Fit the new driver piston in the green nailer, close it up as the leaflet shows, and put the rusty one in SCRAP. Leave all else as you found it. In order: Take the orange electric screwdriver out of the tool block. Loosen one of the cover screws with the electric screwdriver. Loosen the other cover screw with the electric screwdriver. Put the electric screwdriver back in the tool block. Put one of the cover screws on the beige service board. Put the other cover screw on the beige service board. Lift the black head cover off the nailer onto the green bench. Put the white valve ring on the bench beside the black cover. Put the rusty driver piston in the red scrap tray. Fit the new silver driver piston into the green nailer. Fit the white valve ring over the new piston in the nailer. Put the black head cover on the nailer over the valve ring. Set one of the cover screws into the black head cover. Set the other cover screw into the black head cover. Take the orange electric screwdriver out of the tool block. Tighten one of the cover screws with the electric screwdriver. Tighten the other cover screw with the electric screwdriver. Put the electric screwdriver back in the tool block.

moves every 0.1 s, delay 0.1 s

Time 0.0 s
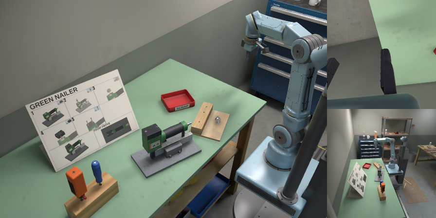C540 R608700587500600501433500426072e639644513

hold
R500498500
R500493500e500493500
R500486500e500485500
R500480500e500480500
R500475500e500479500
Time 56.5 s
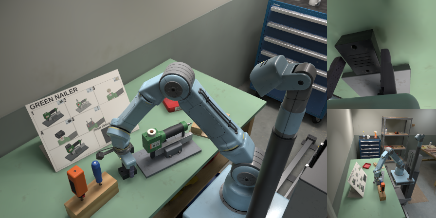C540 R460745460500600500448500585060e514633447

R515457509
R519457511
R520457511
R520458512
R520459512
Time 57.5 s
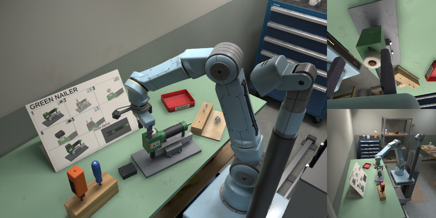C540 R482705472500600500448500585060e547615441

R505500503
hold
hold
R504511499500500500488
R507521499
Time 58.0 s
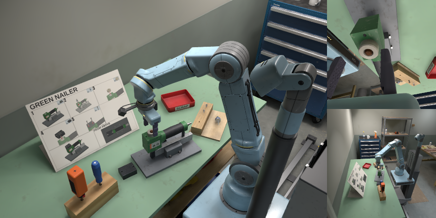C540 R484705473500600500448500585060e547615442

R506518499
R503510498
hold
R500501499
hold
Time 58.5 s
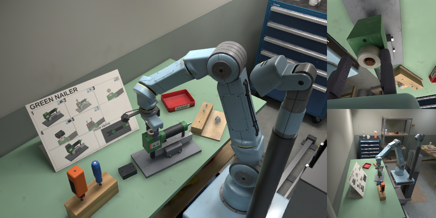C540 R487712473500600500448500585048e546615442

hold
R500500500500500500482
hold
hold
hold
hold
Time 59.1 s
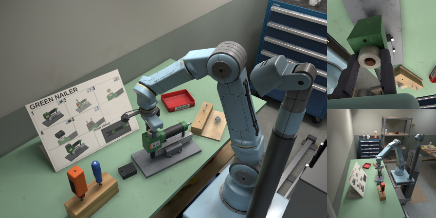C540 R487712473500600500448500585033e546615442

hold
R500493500500500500496
R500480499
R490478496
R472488491
R459505489
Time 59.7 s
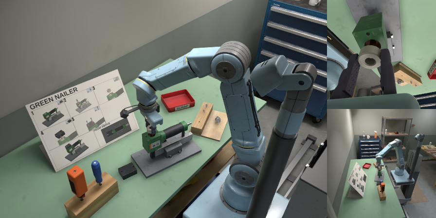C540 R484705471500600500448500585033e546615441

R458521491
R464533498e462519516
R472542505
R478546510
R480548511
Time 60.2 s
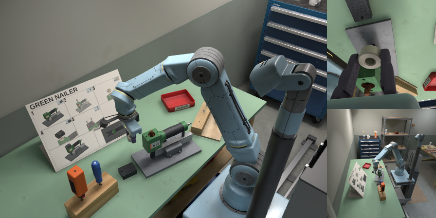C540 R465720470500600500448500586033e526626449

R482548511
R484550510
R488547508
R494539505
R497528502
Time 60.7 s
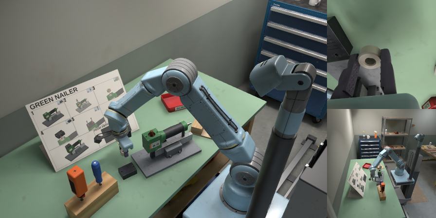C540 R456745475500600500448500585033e510640456

R499518500
R500509500
hold
hold
R501502500500501500515
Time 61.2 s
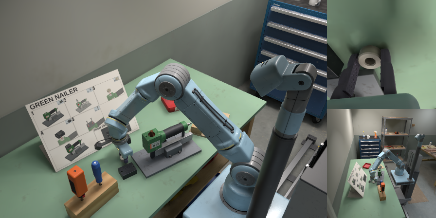C540 R455751476500600500448500585033e508642457

hold
hold
R500500500
hold
hold
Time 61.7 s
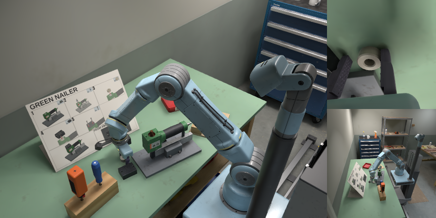C540 R456752476500600500449500586048e507642457

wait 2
R499496502
R498490504499500501500
R499478503497500504500e517488508
R502467501495500508500e529480510
R505461500493501512500e537475511
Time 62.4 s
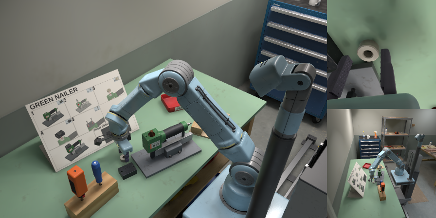C540 R455743477494600496449500586048e514637459

R506459500492501514500e541475513
R506459500491501515500
R506460500491501516500
R506460500491501516500
R507461500491500515500
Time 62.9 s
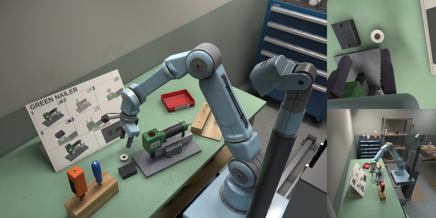C540 R459721476466592482451499587048e537626465

R510464499491500515500
R514468499490501516500
R519474499490501516500e537491502
R525481499491501516500e533491495
R531488498491501515500e530492495
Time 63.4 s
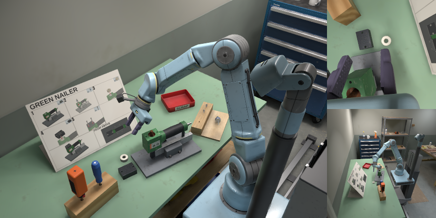C540 R468706475442575469452499588048e557620465

R536493498491501516500e531495500
R538497499491500516500e530498505
R538499498491500515500e529501507
R533499499492501513500
R527499499494501511500
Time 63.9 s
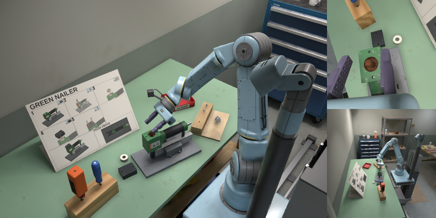C540 R487704474424551460454500589048e573618466

R515499499497500507500
R505500500
hold
hold
R492513493500500499479
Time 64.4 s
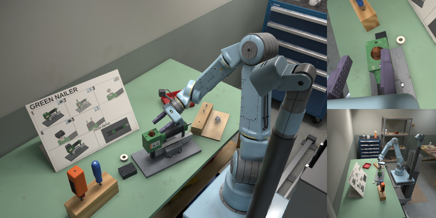C540 R491704474421545459454500589048e576619468

R486525488
R488520489
R496508493
hold
R500500499
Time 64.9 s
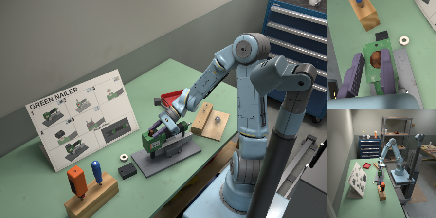C540 R487712470421546459454500589027e572623475

hold
R500500499
hold
R500500500500499500472
hold
hold
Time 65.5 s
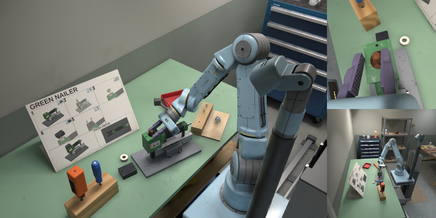C540 R487712469422546458453500588020e572623475

hold
hold
hold
R499498500
R499494500
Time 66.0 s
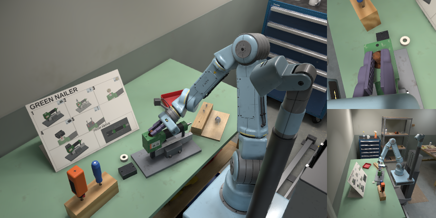C540 R487712469422546458453501588010e572622475

R500490500
hold
R500497500
hold
hold
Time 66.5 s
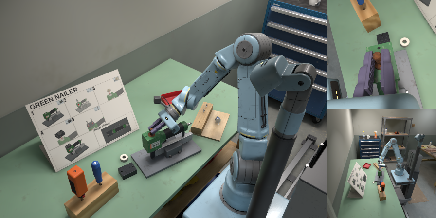C540 R487709469422546458453500588010e572621472

R500493500500495501500
R500487500500489501500
R500485499500487500500
R499485499500486500500
R500485499500486500500
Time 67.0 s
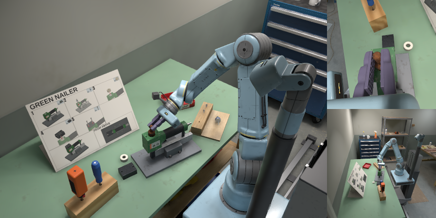C540 R487703469430546445438500578010e572621472

R500487500500487500500
R500491500500492501500
hold
hold
hold
R500484500
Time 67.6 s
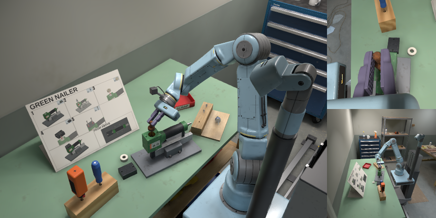C540 R487699469437545437429500570010e572622473

R501470502500501499500
R505476514501504494500e505490479
R509494530502507489500
R512509539503509487500
R512517540503510486500
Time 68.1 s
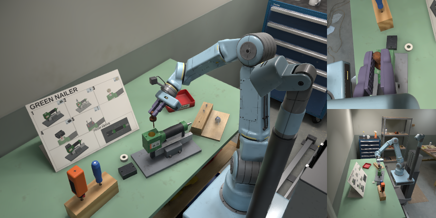C540 R490692478438554442435506575010e573618466

R512520540503511485500
R513521540504511484500
R513520539504512484500
R512520539503511484500
R512520539504511484500
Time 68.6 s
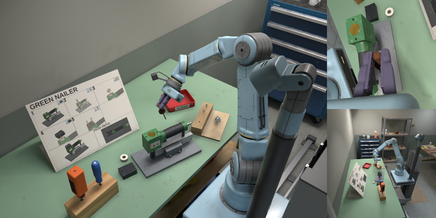C540 R497702499446573458455517588010e570621472

R513520539504511484500e493508514
R513518537504511485500
R513519537504511485500
R512519537503511485500
R512519538503511485500
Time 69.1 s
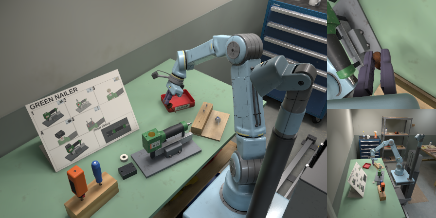C540 R504712520462588473480521596010e565626480

R513519538504511484500
R513519537504511484500
R513519538504511485500
R513519539503511485500
R513519539503511485500e481523522
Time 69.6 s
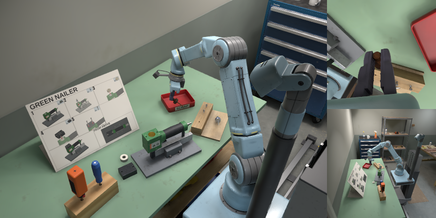C540 R512722541484597484506517598010e554635489

R511520540504510484500e480526523
R508519541504510484500e476531523
R503520542504511485500
R497522540503511485500
R493525537503510486500
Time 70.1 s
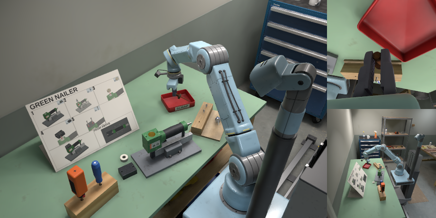C540 R516732563510599490530506595010e541653502

R493532525502506491500
R497534511501503496500
R499527504
R499517501
R500507499
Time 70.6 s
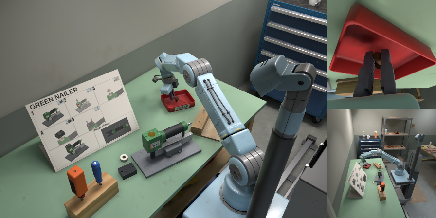C540 R514747572521597491538500592010e534668508

hold
hold
R500503499500500500515
hold
hold
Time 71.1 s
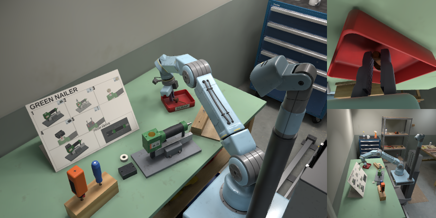C540 R514748572522597491538500593023e534668508

hold
hold
hold
R500499501
R501495502
R502490503
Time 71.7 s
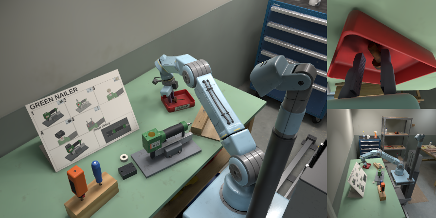C540 R514747572521597491538500592025e534668508

R506479501500502500500
R511470496500506500500
R520476489500511500500
R527488483500516500500
R531495481500519500500e519473490
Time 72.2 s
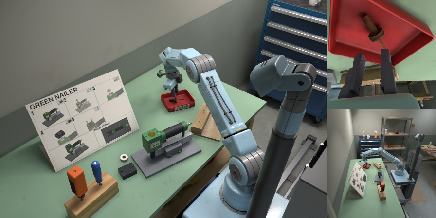C540 R522737568519597488552500585025e539658504

R530495481500519500500e519475490
R531495481500519500500e517477489
R530496481500519500500e515479488
R530495481500519500500e515480488
R530495481500518500500e515482488
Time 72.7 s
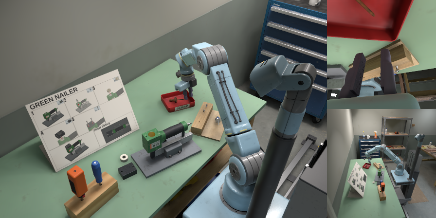C540 R539735558514598483579500562025e548645498

R530495481500518500500e515483488
R531495481500519500500e515483488
R530496481500519500500e514484489
R530497481500519499500e514486489
R530498481500519499500
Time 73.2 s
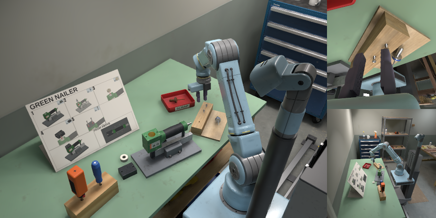C540 R555733547507598480595500531025e556636492

R529501481500519500500
R527506482500518500500
R526511484500518500500
R521513486500516500500
R517512489500513500500
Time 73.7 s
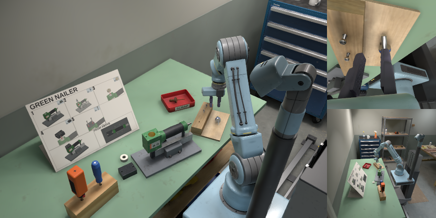C540 R569737538500598479600500497025e561633489

R510508494500507500500
hold
hold
hold
R497509498501501500494
R496519495
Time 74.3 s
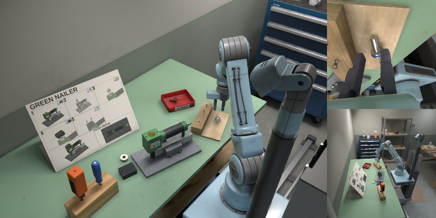C540 R572739536498598479600500491025e562634490

R496524494e489510510
R497522495
R497515497
R498508498e493505503
R498503499
